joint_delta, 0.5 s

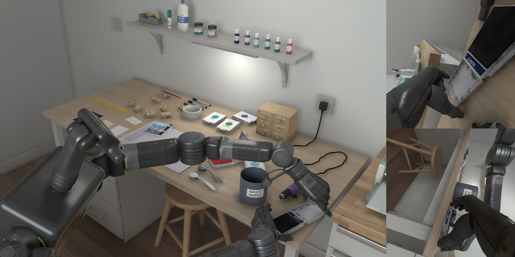R joints 104 -13 -51 29 108 -59 -137, 747 218 12, 59 64 -49, -71 70 6, 93, tips 15 -7 124, 21 101 125, 4 101 125, -12 101 122, -28 101 104. L joints 120 30 -86 34 93 -49 -52, 874 351 16, 35 35 -87, -71 70 0, 63, tips 15 6 124, 15 -100 126, 6 -43 74, -10 -40 66, -21 -39 59. Torso joints 25. Camera 708 -730 864, -21 85 -48, 97 23 0

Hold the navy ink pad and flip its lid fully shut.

R500500498498503499498500t500500500m500500500r500500500l500501500 L499500501498501501498501t500499500i500500500m500500500r500500500l500500499
